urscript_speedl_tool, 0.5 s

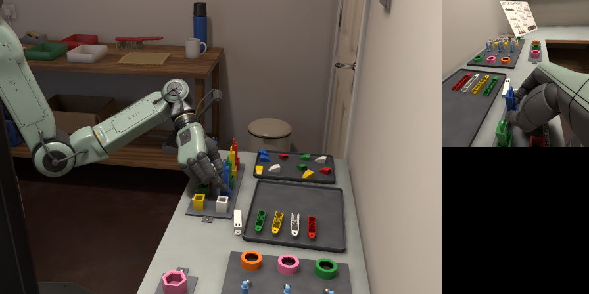R 8 566 1008, 59 79 -17, -25 -2 -97, 7, tips 20 37 149, 21 72 150, 8 54 76, -14 52 67. Base. Camera 617, 0 42 91, 100 -1 0

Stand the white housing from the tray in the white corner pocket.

speedl(in_tool([0.004, 0.001, -0.021, 0.00, 0.02, 0.00]), a=5)
rq_move(233)
set_thumb([0.000, -0.003, 0.000])
set_index([-0.002, 0.009, 0.000])
set_middle([0.000, -0.007, 0.011])
set_ring([0.000, -0.002, 0.012])
set_base([0.000, 0.000, 0.000])
